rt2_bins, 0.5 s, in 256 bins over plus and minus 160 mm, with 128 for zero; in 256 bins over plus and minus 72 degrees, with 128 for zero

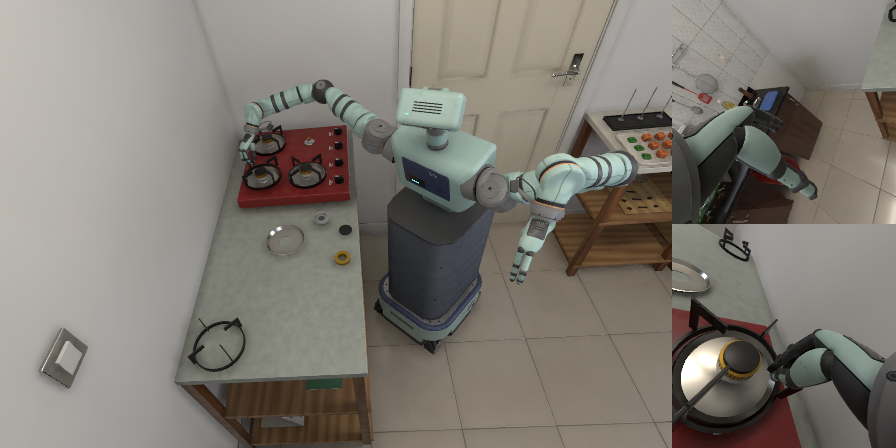R 395 -675 132, 5 16 -99, 100 2 5, 0, tips 13 35 104, 20 45 106, 5 45 104. L 400 426 385, 0 0 -100, -97 -25 0, 81, tips 13 10 103, 18 -89 104, 3 -90 105. Base. Camera 1017 546 1118, -44 -52 -73, -69 72 -9

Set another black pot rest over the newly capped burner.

0 127 128 120 127 128 128 255 128 128 128 128 128 128 128 128 128 128 128 128 128 128 128 0 128 128 128 128 128 128 128 128 128 128 128 128
